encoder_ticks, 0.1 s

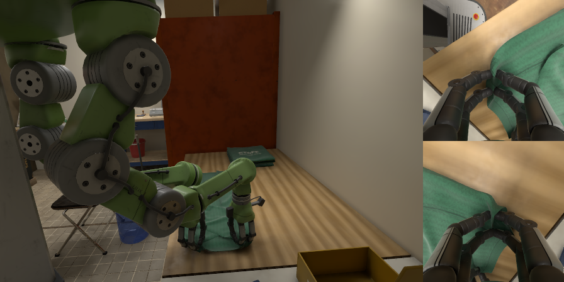R joints 6 -32 61 64 145 112 -104, 415 -227 15, 2 3 -100, -47 -88 -4, 0, tips 19 -9 144, 18 7 144, -18 4 143, -18 -6 143. L joints -55 -16 44 68 38 -118 -76, 307 -106 15, 4 0 -100, 98 17 4, 2, tips 19 9 144, 18 -9 144, -18 -8 144, -18 7 144. Torso joints 772. Base. Camera -153 -552 533, 77 59 -25, 60 -80 -5
2119,1684,2745,2772,3701,3323,860,0,19,-9,144,18,7,144,-18,4,143,-18,-6,143,1428,1870,2550,2826,2478,707,1181,2,19,9,144,18,-9,144,-18,-8,144,-18,7,144,772,0,0,2048

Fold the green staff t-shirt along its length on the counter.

2115,1688,2742,2768,3699,3322,864,0,19,11,134,18,-22,127,-18,-22,127,-18,20,127,1432,1875,2545,2823,2476,712,1174,0,19,-10,134,18,19,128,-18,19,127,-18,-21,127,771,0,0,2048
